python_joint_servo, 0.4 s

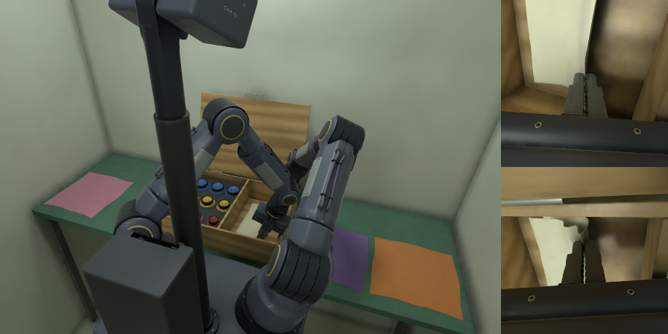R joints -7 57 5 82 -7 41 15, 540 -24 53, 0 34 -94, 0 -94 -34, 2. L joints -53 61 -13 99 -21 52 62, 358 -25 53, 0 34 -94, 1 -94 -34, 2. Torso joints 512. Base. Camera -414 -264 846, 79 29 -54, 34 -94 0
right.servo_j([-0.127, 1.002, 0.090, 1.435, -0.126, 0.711, 0.269])
right.gripper.move(0.002)
left.servo_j([-0.919, 1.069, -0.223, 1.721, -0.373, 0.906, 1.079])
left.gripper.move(0.002)
torso.move(0.512)
base.move(0.000, 0.000, 0.000)

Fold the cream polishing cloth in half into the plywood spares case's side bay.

right.servo_j([-0.126, 1.002, 0.090, 1.435, -0.125, 0.710, 0.268])
right.gripper.move(0.020)
left.servo_j([-0.919, 1.069, -0.223, 1.721, -0.373, 0.908, 1.079])
left.gripper.move(0.020)
